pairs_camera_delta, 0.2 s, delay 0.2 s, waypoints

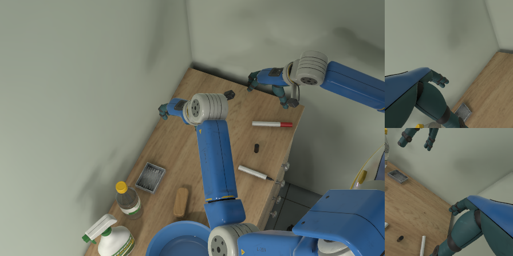R 220 -93 1411, 7 49 87, -81 -48 34, 96, tips 15 -12 123, 21 106 124, 4 106 125. L -23 -12 1344, 7 49 87, 81 48 -34, 96, tips 15 12 123, 21 -106 124, 4 -106 125. Base. Camera 2247, -7 -48 -87

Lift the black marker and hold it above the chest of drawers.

R: position x=-1 y=+8 z=-10 rotation rx=+0.6 ry=-0.1 rz=+0.0 | L: position x=-1 y=+9 z=-9 rotation rx=+0.6 ry=-0.1 rz=+0.0 | base forward=-40 left=+58 turn_left=-8.4
